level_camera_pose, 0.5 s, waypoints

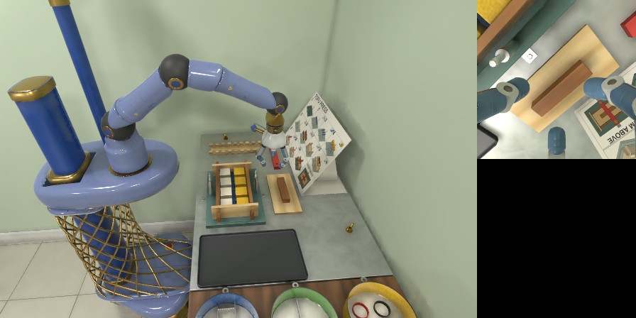R 116 655 852, 1 100 10, 93 -4 36, 56, tips 0 -36 147, 31 18 146, -31 18 146. Base. Camera 817, -1 60 80, 100 2 0
R529664463501600510593496536056t500500500i500500500m500500500 B500500500

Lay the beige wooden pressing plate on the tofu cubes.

R544684459500600502600500507056
